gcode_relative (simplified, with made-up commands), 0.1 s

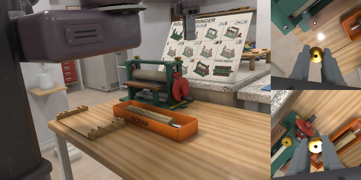R 477 -142 279, 0 0 -100, -71 -70 0, 24. L 439 174 239, -1 0 -100, -83 -56 1, 24. Base. Camera -287 -520 324, 73 63 -26, 63 -77 -10

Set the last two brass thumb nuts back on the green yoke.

T1 G91 G1 X-1.8 Y22.1 Z-5.3 A0.0 B0.1 C11.2 S0.3
T2 G91 G1 X16.4 Y4.1 Z1.5 A-0.3 B0.2 C10.1 S0.1
